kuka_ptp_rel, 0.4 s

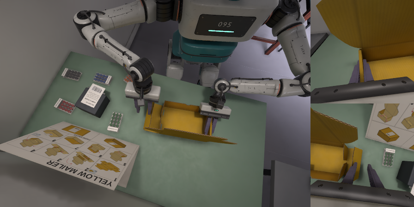R joints 95 67 -89 120 83 -87 59, 442 -296 842, 23 -3 -97, -10 -100 1, 41. L joints 81 19 -107 112 22 -82 102, 532 15 765, 78 -8 -62, -10 -100 0, 9. Torso joints 233. Base. Camera 642 -227 1501, -34 -3 -94, -8 100 0

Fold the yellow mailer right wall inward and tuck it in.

R: PTP_REL {A1 -2.08, A2 -0.65, A3 3.58, A4 -0.37, A5 4.90, A6 6.08, A7 0.43}
R: GRIP(82.1)
L: PTP_REL {A1 0.01, A2 -0.07, A3 0.00, A4 -0.02, A5 0.02, A6 -0.06, A7 -0.01}
L: GRIP(7.4)
